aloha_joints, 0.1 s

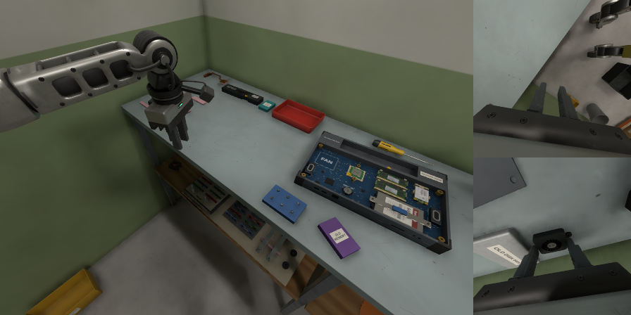R joints 55 88 -82 71 -103 42 44, 379 -697 870, 31 -36 -88, 76 65 0, 55. L joints 85 30 -83 85 -95 93 -54, 500 130 977, 1 -1 -100, -95 32 -1, 24. Torso joints 436. Base. Camera 120 -2 1310, 69 -2 -72, -3 -100 0
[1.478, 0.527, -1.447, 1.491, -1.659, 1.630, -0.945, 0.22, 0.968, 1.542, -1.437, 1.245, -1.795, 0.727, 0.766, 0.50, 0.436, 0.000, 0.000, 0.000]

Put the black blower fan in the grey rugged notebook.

[1.478, 0.528, -1.447, 1.492, -1.659, 1.630, -0.945, 0.22, 0.976, 1.552, -1.428, 1.257, -1.797, 0.744, 0.763, 0.41, 0.436, 0.000, 0.000, 0.000]
